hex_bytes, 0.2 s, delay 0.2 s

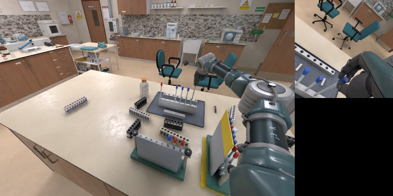R 327 390 709, 1 100 6, 38 -7 92, 4, tips 16 40 123, 22 59 123, 4 59 122, -10 40 66, -21 39 59. Base. Head -29 35. Camera 655, 0 58 81, 100 0 0

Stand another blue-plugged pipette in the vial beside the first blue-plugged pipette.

6E36F4711800800800FFF800800800800800800800800800800800800800800800800800800800800
